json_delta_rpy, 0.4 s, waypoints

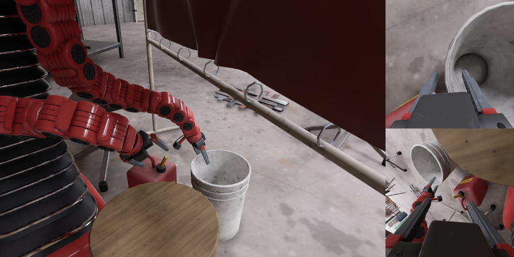R 322 317 521, -31 62 -73, -36 -78 -51, 80. L 207 638 301, 4 37 -93, 99 -11 0, 52. Camera 894 -14 978, -66 57 -48, 65 76 0

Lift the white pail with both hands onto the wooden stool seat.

{"right": {"position": {"x": 0.0, "y": -0.1, "z": -1.1}, "rotation": {"roll": -0.2, "pitch": -0.2, "yaw": -0.1}}, "left": {"position": {"x": 0.6, "y": -0.1, "z": -2.6}, "rotation": {"roll": 0.5, "pitch": -0.1, "yaw": 0.0}, "grip": 0.15}}
